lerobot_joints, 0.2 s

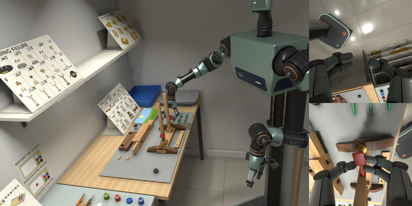R joints -16 58 87 62 -62 -147, 385 -541 105, 17 4 -98, -79 61 -11, 15, tips 0 -17 129, 12 16 131, -12 13 131. L joints -21 24 133 25 -104 -129, 306 279 178, 7 -4 -100, 83 55 3, 32, tips 0 25 130, 12 -24 131, -12 -24 131. Torso joints 874. Base. Camera 843 981 992, -21 -88 -42, -94 30 -15
{"right_j1.pos": -16.4, "right_j2.pos": 57.6, "right_j3.pos": 86.5, "right_j4.pos": 61.8, "right_j5.pos": -61.8, "right_j6.pos": -147.2, "right_grip.pos": 12, "right_thumb_x.pos": 0.0, "right_thumb_y.pos": -17.3, "right_thumb_z.pos": 129.4, "right_index_x.pos": 11.5, "right_index_y.pos": 15.8, "right_index_z.pos": 130.9, "right_middle_x.pos": -11.5, "right_middle_y.pos": 13.4, "right_middle_z.pos": 130.8, "left_j1.pos": -21.5, "left_j2.pos": 24.3, "left_j3.pos": 133.0, "left_j4.pos": 25.0, "left_j5.pos": -103.7, "left_j6.pos": -128.9, "left_grip.pos": 25, "left_thumb_x.pos": 0.0, "left_thumb_y.pos": 25.0, "left_thumb_z.pos": 129.6, "left_index_x.pos": 11.5, "left_index_y.pos": -23.9, "left_index_z.pos": 131.0, "left_middle_x.pos": -11.5, "left_middle_y.pos": -23.7, "left_middle_z.pos": 130.9, "t1.pos": 873.8, "forward.pos": 0.0, "left.pos": 0.0, "turn_left.pos": 0.0}

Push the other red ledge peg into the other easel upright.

{"right_j1.pos": -12.3, "right_j2.pos": 53.2, "right_j3.pos": 82.5, "right_j4.pos": 57.9, "right_j5.pos": -65.9, "right_j6.pos": -147.1, "right_grip.pos": 0, "right_thumb_x.pos": 0.0, "right_thumb_y.pos": -13.1, "right_thumb_z.pos": 127.3, "right_index_x.pos": 11.5, "right_index_y.pos": 9.7, "right_index_z.pos": 128.4, "right_middle_x.pos": -11.5, "right_middle_y.pos": 11.8, "right_middle_z.pos": 129.5, "left_j1.pos": -21.4, "left_j2.pos": 24.2, "left_j3.pos": 132.9, "left_j4.pos": 25.0, "left_j5.pos": -103.8, "left_j6.pos": -128.9, "left_grip.pos": 25, "left_thumb_x.pos": 0.0, "left_thumb_y.pos": 25.7, "left_thumb_z.pos": 130.1, "left_index_x.pos": 11.5, "left_index_y.pos": -24.0, "left_index_z.pos": 130.9, "left_middle_x.pos": -11.5, "left_middle_y.pos": -24.0, "left_middle_z.pos": 130.8, "t1.pos": 873.8, "forward.pos": 0.0, "left.pos": 0.0, "turn_left.pos": 0.0}
